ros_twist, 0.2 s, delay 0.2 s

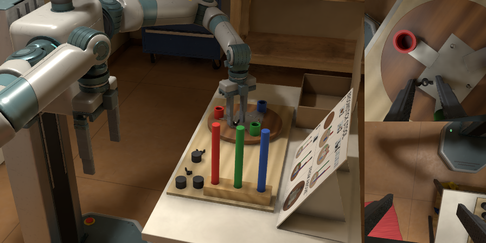R 331 -389 330, 0 0 -100, 2 100 0, 128. L 525 303 56, 0 0 -100, 71 70 0, 42. Base. Camera 776 -1236 944, -25 83 -50, 96 27 -2

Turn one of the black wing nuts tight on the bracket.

right_twist: {linear: {x: 0.000, y: 0.000, z: 0.000}, angular: {x: 0.00, y: 0.00, z: 0.00}}
right_gripper: {position: 0.128}
left_twist: {linear: {x: -0.001, y: -0.001, z: 0.002}, angular: {x: 0.00, y: 0.00, z: 0.00}}
left_gripper: {position: 0.002}
cmd_vel: {linear: {x: 0.000, y: 0.000}, angular: {z: 0.00}}
